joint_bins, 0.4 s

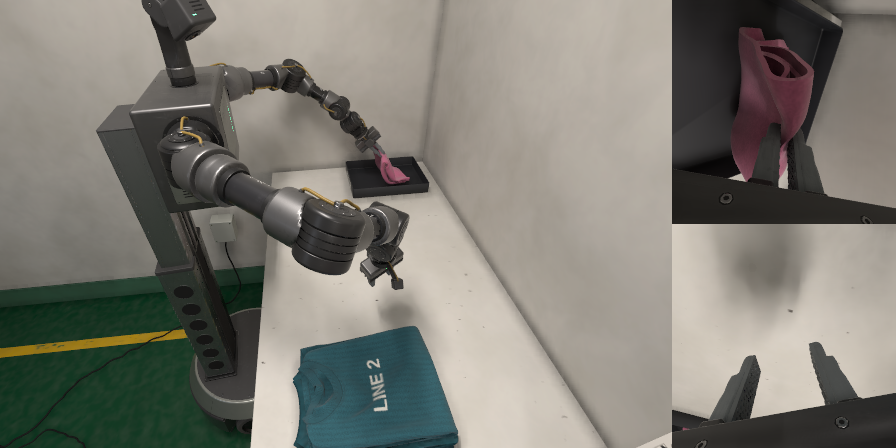R joints 89 54 -117 105 -44 1 25, 492 -316 143, 10 33 -94, -91 -34 -22, 49. L joints 83 44 -121 71 -16 -11 23, 727 418 148, 67 -7 -74, 74 -7 67, 9. Torso joints 856. Base. Camera 249 -970 875, 14 78 -61, 98 -20 -3

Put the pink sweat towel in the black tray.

128 128 128 128 128 128 128 115 125 127 128 127 124 129 129 12 128 128 128 128
